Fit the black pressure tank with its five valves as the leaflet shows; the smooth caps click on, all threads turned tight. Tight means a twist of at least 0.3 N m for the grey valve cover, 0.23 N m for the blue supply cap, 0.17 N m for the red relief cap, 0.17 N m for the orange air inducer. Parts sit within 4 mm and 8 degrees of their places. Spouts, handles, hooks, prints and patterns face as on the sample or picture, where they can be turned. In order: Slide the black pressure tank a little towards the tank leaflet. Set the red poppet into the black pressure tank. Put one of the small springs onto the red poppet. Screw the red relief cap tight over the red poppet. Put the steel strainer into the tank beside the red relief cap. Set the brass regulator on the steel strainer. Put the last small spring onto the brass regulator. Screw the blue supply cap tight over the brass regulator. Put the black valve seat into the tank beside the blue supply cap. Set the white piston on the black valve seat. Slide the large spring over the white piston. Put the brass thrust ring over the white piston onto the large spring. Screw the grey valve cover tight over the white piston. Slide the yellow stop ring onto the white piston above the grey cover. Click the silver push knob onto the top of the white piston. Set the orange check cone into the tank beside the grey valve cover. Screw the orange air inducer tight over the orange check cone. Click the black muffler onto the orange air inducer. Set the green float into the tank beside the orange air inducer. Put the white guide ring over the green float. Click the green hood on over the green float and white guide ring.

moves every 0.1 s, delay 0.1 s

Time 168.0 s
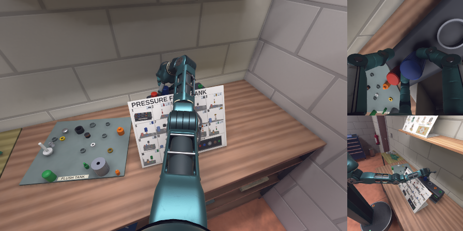C544 R487614424475592531558540429046t500470652i528516653m473515653e506583330

R515502487t500499500i496498499
R522502508i495497499
R512500513
R495499505t500504499i499500500
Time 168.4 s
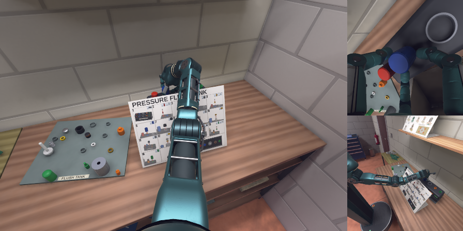C544 R493615422475592531558540429046t500467653i526515652m474515652e509589329

R489499499t500503499
R493499499t500501500
hold
hold
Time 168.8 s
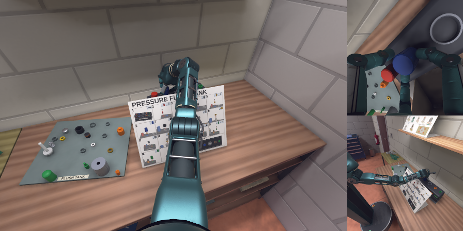C544 R490615422475592531558540429044t500470652i526515652m474515652e508588329

R495500508
R490499512
R493499499
R501500481
